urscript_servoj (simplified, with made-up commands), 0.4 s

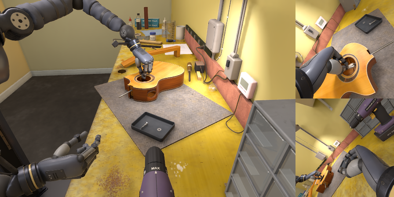R joints 67 28 -99 79 -130 -24 -69, 582 79 141, -21 98 0, 98 21 0, 14, tips 15 26 124, 15 67 126, 6 43 75, -10 41 66, -22 39 60. L joints 18 103 -46 97 112 -26 -17, 443 552 94, 0 -1 -100, -99 11 0, 0, tips 14 -41 124, 17 -52 126, 6 -44 70, -10 -40 63, -21 -39 57. Torso joints 770. Camera 925 -146 495, -47 70 -53, 84 53 -4
right: servoj([1.1780, 0.4800, -1.7330, 1.3743, -2.2609, -0.4194, -1.2072])
right: rq_move(217)
right: set_thumb([0.015, 0.026, 0.124])
right: set_index([0.015, 0.067, 0.126])
right: set_middle([0.006, 0.043, 0.075])
right: set_ring([-0.010, 0.041, 0.066])
right: set_little([-0.022, 0.039, 0.060])
left: servoj([0.3159, 1.7950, -0.7950, 1.7016, 1.9548, -0.4483, -0.3052])
left: rq_move(255)
left: set_thumb([0.014, -0.041, 0.124])
left: set_index([0.017, -0.052, 0.126])
left: set_middle([0.006, -0.044, 0.070])
left: set_ring([-0.010, -0.040, 0.063])
left: set_little([-0.021, -0.039, 0.057])
set_torso([0.770])

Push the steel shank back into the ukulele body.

right: servoj([1.1783, 0.4788, -1.7340, 1.3722, -2.2612, -0.4203, -1.2059])
right: set_thumb([0.015, 0.025, 0.125])
right: set_middle([0.006, 0.043, 0.074])
right: set_little([-0.021, 0.038, 0.060])
left: servoj([0.1377, 1.9340, -0.6291, 1.9761, 1.5264, -0.3705, 0.2788])
left: set_thumb([0.015, -0.045, 0.123])
left: set_index([0.018, -0.049, 0.125])
left: set_ring([-0.010, -0.041, 0.063])
